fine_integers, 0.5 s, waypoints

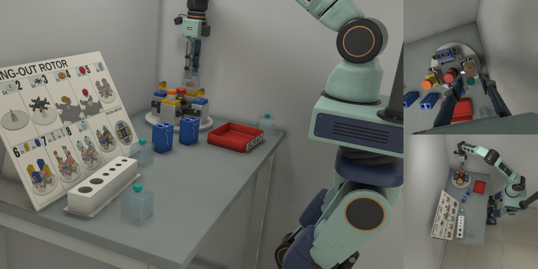R 585 -259 172, 0 0 -100, -3 -100 0, 43. Base. Camera -4 1139 468, 33 -88 -33, -92 -38 9
58469,-25866,17198,-31366,432,1,4250,0,0,0

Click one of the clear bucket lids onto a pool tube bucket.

58469,-25866,13598,-31379,417,-18,3406,1,0,2
